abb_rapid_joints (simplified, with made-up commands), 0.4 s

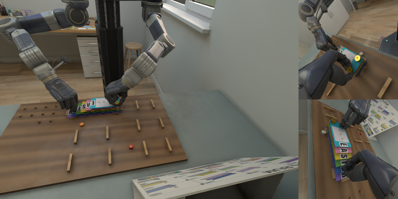R joints 95 75 -101 106 89 -49 -29, 408 -335 837, 1 1 -100, 82 57 1, 0, tips 15 40 124, 24 48 124, 6 49 125, -10 41 60, -21 40 55. L joints -18 74 -55 31 89 -90 -87, 484 -152 869, 0 0 -100, 64 77 0, 12, tips 13 -35 123, 24 -63 125, 6 -60 124, -10 -43 56, -22 -42 51. Torso joints 527. Base. Camera 1000 -305 1311, -67 41 -62, 47 88 8
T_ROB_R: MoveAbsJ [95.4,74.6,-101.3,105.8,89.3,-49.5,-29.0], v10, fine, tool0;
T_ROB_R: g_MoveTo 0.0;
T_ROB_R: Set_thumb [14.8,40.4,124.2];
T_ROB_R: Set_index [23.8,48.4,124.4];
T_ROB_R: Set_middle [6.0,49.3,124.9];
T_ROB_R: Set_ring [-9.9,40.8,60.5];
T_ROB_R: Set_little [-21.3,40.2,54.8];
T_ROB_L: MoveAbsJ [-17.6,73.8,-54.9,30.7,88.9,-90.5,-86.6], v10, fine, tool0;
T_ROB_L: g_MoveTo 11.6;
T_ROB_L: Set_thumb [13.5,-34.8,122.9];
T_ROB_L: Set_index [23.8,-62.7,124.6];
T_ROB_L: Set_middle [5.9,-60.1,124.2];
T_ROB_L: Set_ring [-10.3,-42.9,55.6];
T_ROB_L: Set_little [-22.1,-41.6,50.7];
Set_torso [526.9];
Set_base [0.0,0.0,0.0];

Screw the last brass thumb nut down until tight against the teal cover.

T_ROB_R: MoveAbsJ [95.4,74.4,-101.9,105.5,88.9,-49.5,-29.2], v10, fine, tool0;
T_ROB_R: Set_thumb [14.7,43.5,122.3];
T_ROB_R: Set_index [23.9,48.5,124.5];
T_ROB_R: Set_middle [5.9,48.1,124.3];
T_ROB_R: Set_ring [-10.0,40.5,60.5];
T_ROB_R: Set_little [-20.9,40.2,54.8];
T_ROB_L: MoveAbsJ [-18.2,74.1,-54.9,30.0,88.9,-90.7,-86.9], v10, fine, tool0;
T_ROB_L: g_MoveTo 0.5;
T_ROB_L: Set_thumb [13.3,-37.1,122.0];
T_ROB_L: Set_index [23.3,-61.6,124.1];
T_ROB_L: Set_middle [5.9,-59.1,123.7];
T_ROB_L: Set_ring [-10.6,-42.3,56.1];
T_ROB_L: Set_little [-21.7,-41.5,50.7];
Set_base [0.0,0.1,0.0];
